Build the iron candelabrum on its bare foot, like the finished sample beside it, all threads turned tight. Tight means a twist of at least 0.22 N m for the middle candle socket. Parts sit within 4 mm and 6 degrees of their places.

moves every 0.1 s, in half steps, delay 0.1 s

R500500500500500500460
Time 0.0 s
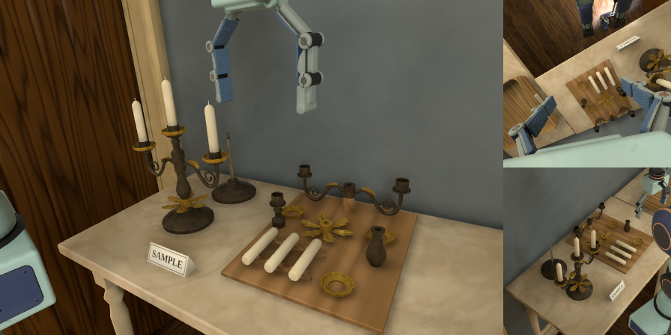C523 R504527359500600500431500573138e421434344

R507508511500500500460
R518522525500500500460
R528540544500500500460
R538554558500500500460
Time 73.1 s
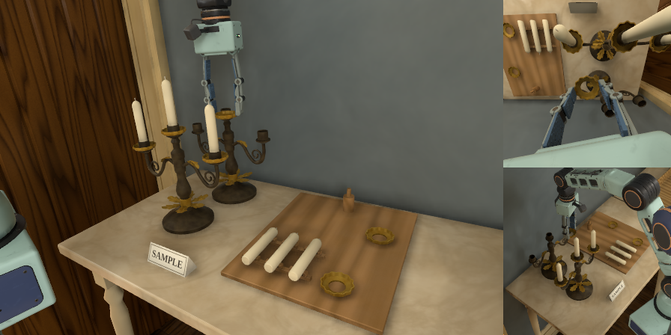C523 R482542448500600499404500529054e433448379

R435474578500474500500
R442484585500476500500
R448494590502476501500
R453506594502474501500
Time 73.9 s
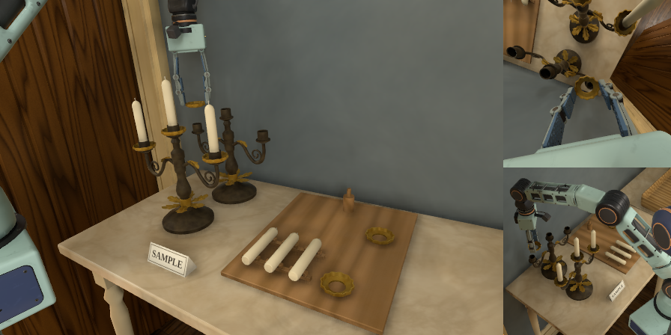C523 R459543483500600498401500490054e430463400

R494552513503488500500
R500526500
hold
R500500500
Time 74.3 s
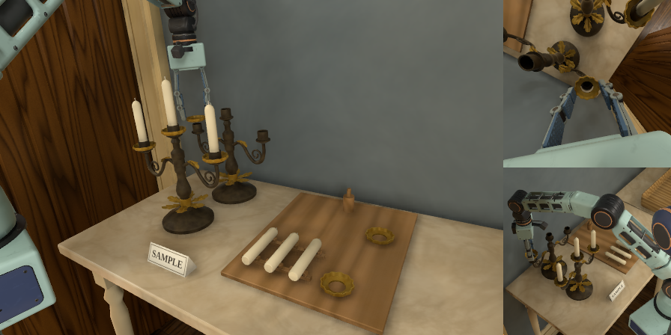C523 R458553486501600500402501482054e431468404

hold
hold
hold
R500502500
R500506500
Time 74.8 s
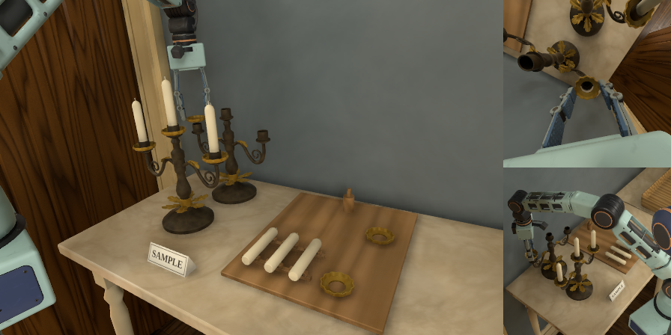C523 R458553486501600500402501482054e431468404

R501510498
R501512498
R501512498
R502510501
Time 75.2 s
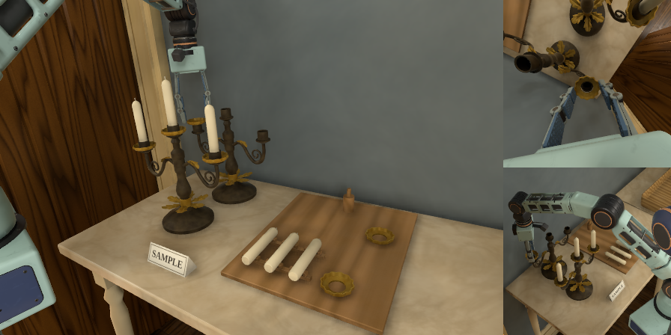C523 R458555486501600500402500482054e431468404

R502510501
R500512500
R500512500
R500512500
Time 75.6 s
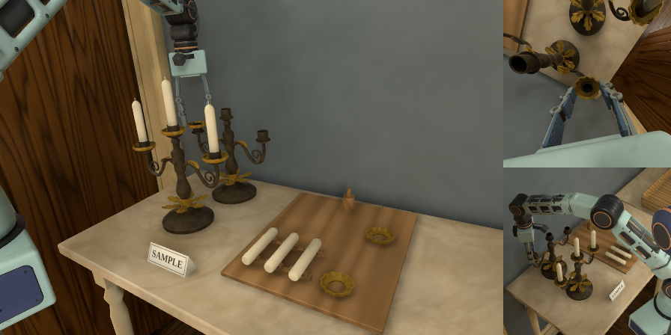C523 R458557486501600500402501482054e431469405

R500512500
R498512499
R500510500500500500517
R500506500
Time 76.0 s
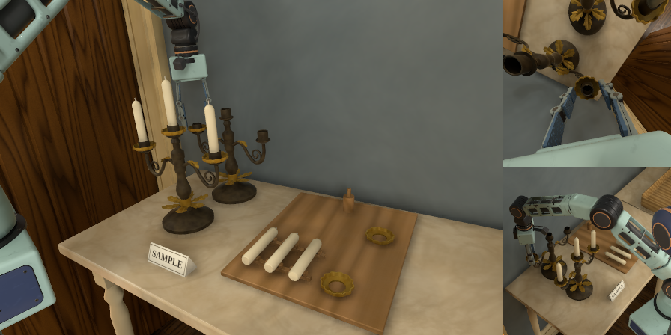C523 R458560486501600500402501482054e431469405

hold
hold
hold
hold
R503480487
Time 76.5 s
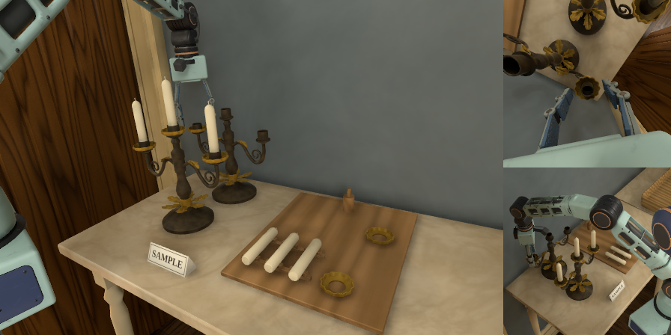C523 R458560486501600500402501482071e431469405

R506458471
R513434453502510501500
R517426442500518500500
R525424435499524502500
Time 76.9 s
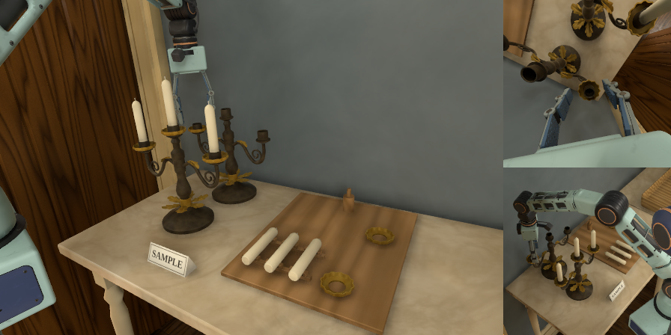C523 R459552480500600500401500485071e431462399

R531426432499526502500
R543436427499528502500
R554448426499532502500
R566464425497534500500
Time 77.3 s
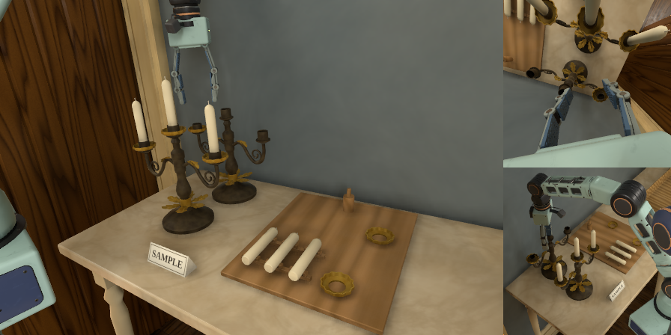C523 R466537466500600500400500503071e430452387

R573480428498532499500e504482470
R579502433500530500500
R585516438500530500500
R586530444499530502500
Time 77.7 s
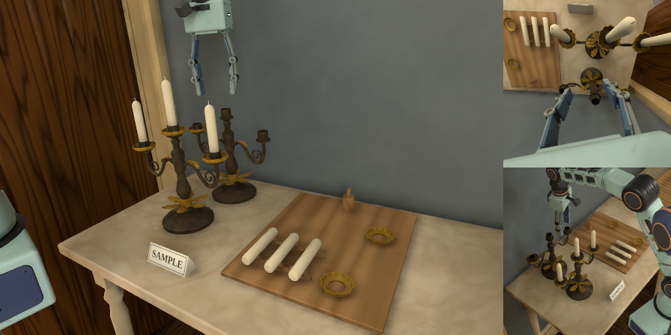C523 R481532450500600500404500527071e431447379

R583536447497526500500
R582542449498524499500
R582544451500524497500
R579548452500524500500
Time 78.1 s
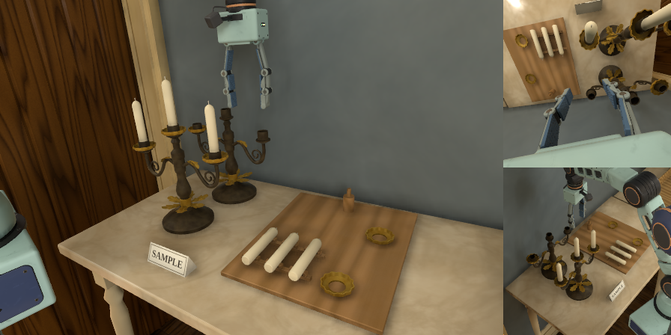C523 R500540438499600500412500547071e439450378

R579550452500524500500
R581554450500526497500
R578554453500524497500
R574556455500522500500
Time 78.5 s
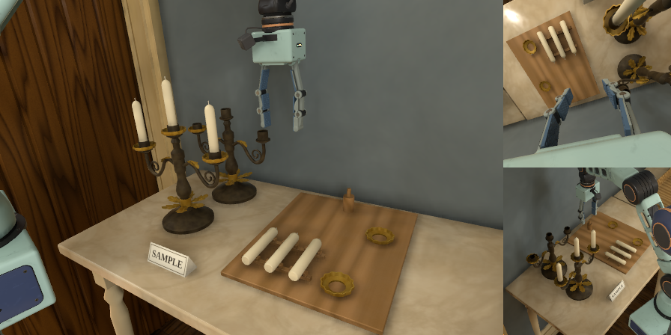C523 R517551427499600500422500563071e449456379

R575560453500522500500
R574562455500522497500
R573564454500522497500
R570564457501520498500
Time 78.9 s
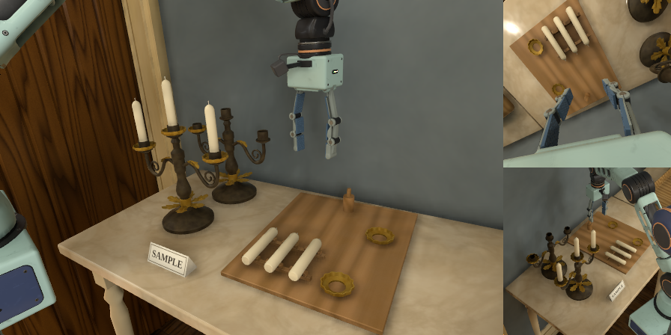C523 R534564417499600499434500575071e460465380

R571566455501518498500
R569566458501516498500
R569568458498518499500
R563568462498520499500
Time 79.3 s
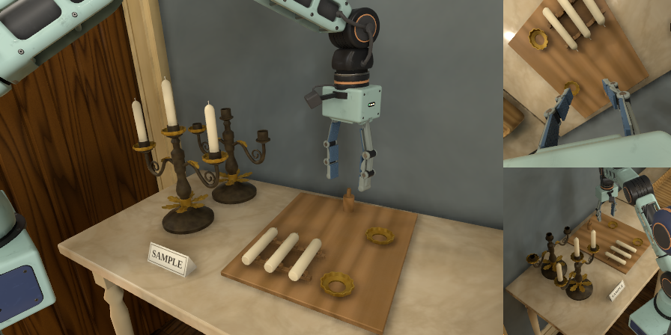C523 R549578407499600500445500583071e472478378

R558568465501522498500
R545558475501522498500
R527544483501518498500
R511524493500510497500
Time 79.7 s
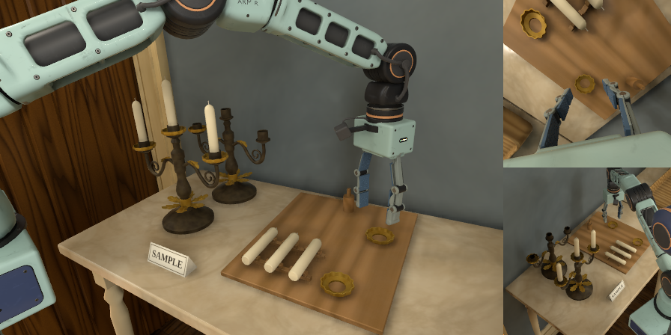C523 R561592400499600500459500591071e482494376

R504506498500504497500
R500498503
hold
R499504502
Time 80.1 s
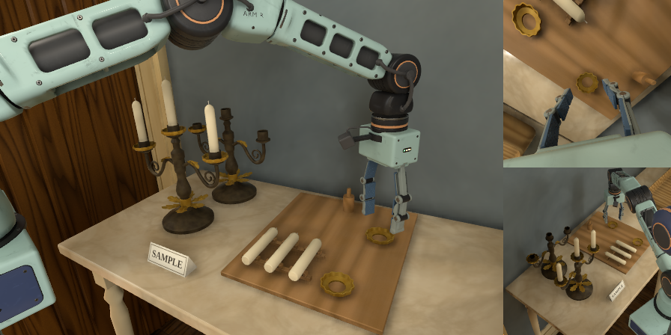C523 R563595399500600500464500593071e483496376

R499516502
R497532500
R500538500
R500532500500500500460
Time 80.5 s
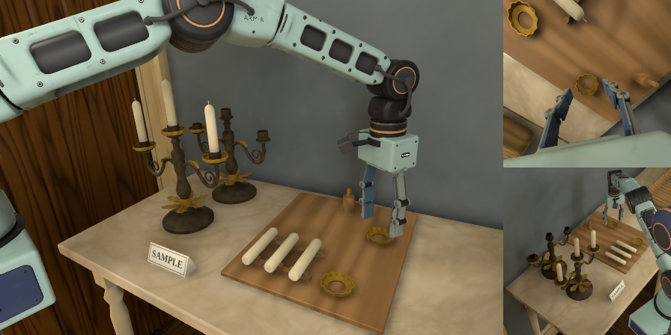C523 R562599399500600500463500593071e484498376

R500520500500500500460
R500508500500500500460
R500502500500500500460
R500500500500500500490
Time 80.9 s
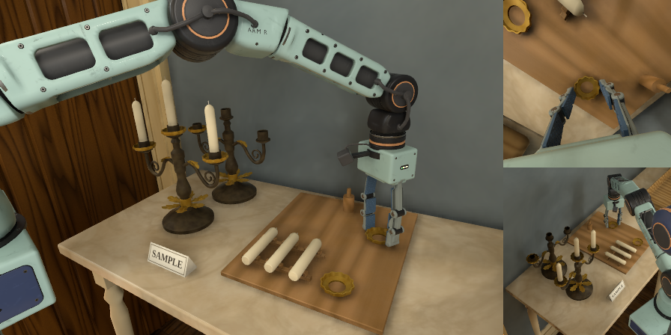C523 R562604399500600500463500593056e484501376

R500500500500500500490
R500500500500500500490
hold
hold
R500476500
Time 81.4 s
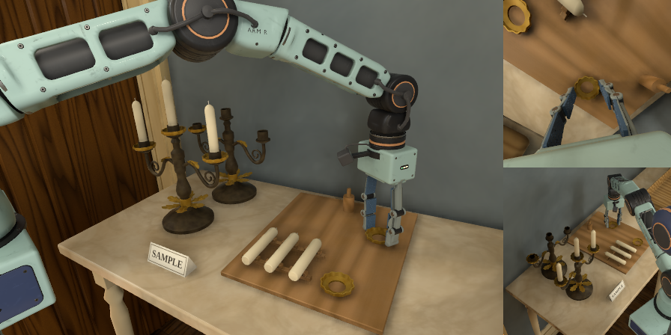C523 R562604399500600500463500593055e484501376

R499448502
R491422508500492500500
R480410517500484500500
R464412530500482500500
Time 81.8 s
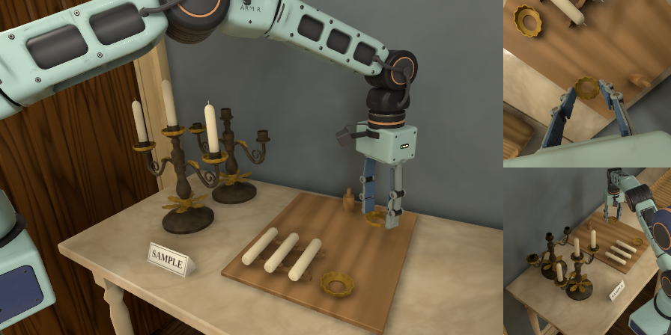C523 R561591400500600500460500592055e482494376

R448418543499482502500
R441430552499484502500
R435438556499486502500e450448526
R431444557499488502500
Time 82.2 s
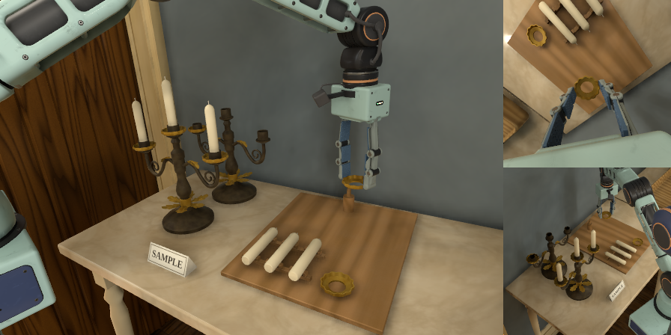C523 R550574410500600500448500586055e473480378

R429448560499488502500
R430452562502488501500
R428452565502486501500
R426452563499486502500
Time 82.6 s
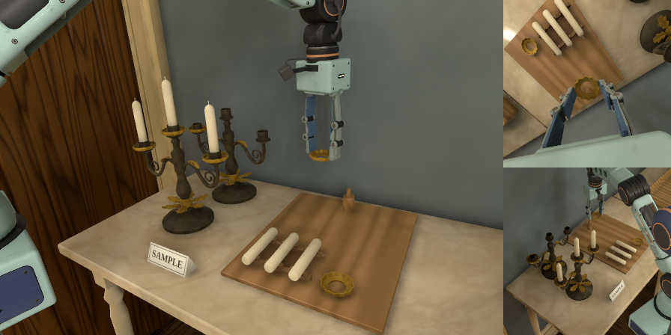C523 R535563423500600500441500580055e462469383

R426454563499486502500
R430456562502486501500
R430454562502486501500
R427454562499486502500
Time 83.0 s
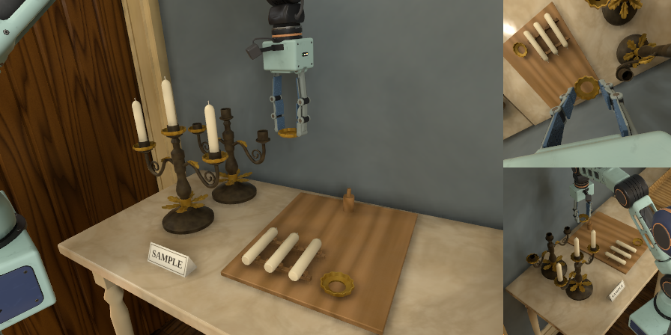C523 R519553437500600500432500573055e452462386

R426454563499484502500
R425454565500486500500
R426454563500488500500
R427458562502488501500
